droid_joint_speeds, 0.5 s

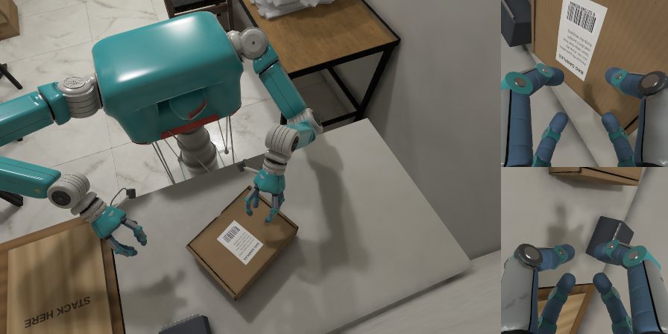R joints 100 88 -96 128 67 -37 93, 500 -247 165, 62 35 -70, 78 -37 51, 30, tips 0 -22 123, 22 0 123, 0 22 123, -22 0 123. L joints 54 24 -18 107 50 -96 53, 542 94 155, 46 -46 -76, -88 -11 -47, 56, tips 0 35 124, 34 0 123, 0 -34 123, -35 0 124. Torso joints 354. Base. Camera 811 -25 944, -46 16 -88, 39 92 -3

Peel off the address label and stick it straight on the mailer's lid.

[0.00, 0.00, 0.00, 0.00, 0.00, 0.00, 0.00, 0.76, 0.000, 0.000, 0.000, 0.000, 0.000, 0.000, 0.000, 0.000, 0.000, 0.000, 0.000, 0.000, -0.46, 0.39, 0.48, 0.44, 0.16, -0.05, 0.03, 0.56, 0.000, 0.000, 0.000, 0.000, 0.000, 0.000, 0.000, 0.000, 0.000, 0.000, 0.000, 0.000, 0.000, 0.000, 0.000, 0.000]
